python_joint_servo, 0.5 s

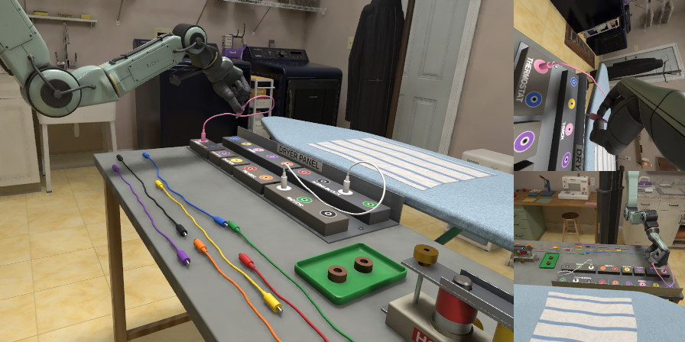R joints 37 21 96 5 -64 -55, 622 -414 142, 9 -60 -79, 99 10 4, 0, tips 23 40 129, 25 64 131, 8 55 75, -13 52 67. Torso joints 684. Base. Camera -463 -716 329, 93 22 -31, 25 -97 6
arm.servo_j([0.650, 0.363, 1.673, 0.081, -1.124, -0.965])
arm.gripper.move(0.000)
arm.move_thumb(0.023, 0.040, 0.129)
arm.move_index(0.025, 0.064, 0.131)
arm.move_middle(0.008, 0.055, 0.075)
arm.move_ring(-0.013, 0.052, 0.067)
torso.move(0.684)
base.move(0.000, 0.000, 0.000)

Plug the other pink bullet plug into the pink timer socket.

arm.servo_j([0.782, 0.342, 1.444, 0.512, -0.781, -1.665])
arm.move_thumb(0.025, 0.058, 0.120)
arm.move_index(0.029, 0.048, 0.120)
arm.move_middle(0.009, 0.054, 0.075)
